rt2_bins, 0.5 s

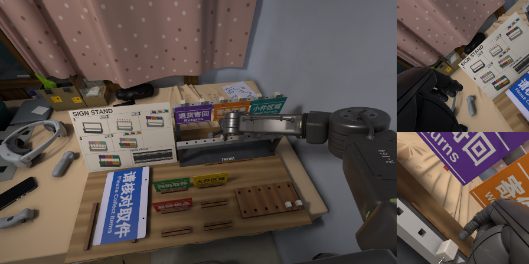R 596 -186 220, 0 -11 -99, 100 0 0, 19, tips 12 17 104, 13 61 106, 6 37 62, -9 34 55, -18 32 49. L 266 386 581, 0 0 -100, -100 0 0, 81, tips 13 10 103, 18 -89 104, 3 -90 105, -11 -90 102, -24 -88 86. Base. Head -8 50. Camera 129 -10 822, 63 -9 -77, -14 -99 0

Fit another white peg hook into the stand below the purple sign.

0 53 90 120 128 128 128 193 128 128 128 128 128 128 128 128 128 128 128 128 128 128 128 128 128 128 128 128 128 0 128 128 128 128 128 128 128 128 128 128 128 128 128 128 128 128 128 128 128 128
